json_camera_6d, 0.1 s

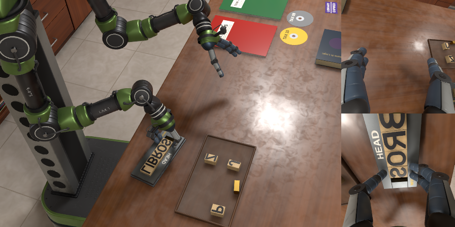R -17 102 1658, 8 66 75, -85 -34 39, 48, tips 0 -33 146, 12 32 147, -12 32 147. L 219 -193 1711, 65 73 21, -48 61 -63, 126, tips 0 75 145, 12 -74 147, -12 -74 147. Base. Camera 1359, -9 -64 -76
{"right": {"position": [-0.017, 0.102, 1.658], "rotation": [-0.513, 0.672, -0.534, -0.854, -0.340, 0.393], "gripper": 0.048, "thumb": [0.000, -0.033, 0.146], "index": [0.012, 0.032, 0.147], "middle": [-0.012, 0.032, 0.147]}, "left": {"position": [0.219, -0.193, 1.711], "rotation": [0.588, -0.313, -0.746, -0.479, 0.608, -0.633], "gripper": 0.126, "thumb": [0.000, 0.075, 0.145], "index": [0.012, -0.074, 0.147], "middle": [-0.012, -0.074, 0.147]}, "base": [0.000, 0.000, 0.000]}

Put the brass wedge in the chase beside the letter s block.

{"right": {"position": [-0.014, 0.093, 1.642], "rotation": [-0.527, 0.680, -0.510, -0.841, -0.329, 0.430], "gripper": 0.049, "thumb": [0.000, -0.033, 0.146], "index": [0.012, 0.032, 0.147], "middle": [-0.012, 0.032, 0.147]}, "left": {"position": [0.219, -0.193, 1.711], "rotation": [0.588, -0.313, -0.746, -0.479, 0.608, -0.633], "gripper": 0.126, "thumb": [0.000, 0.075, 0.145], "index": [0.012, -0.074, 0.147], "middle": [-0.012, -0.074, 0.147]}, "base": [0.000, 0.000, 0.000]}
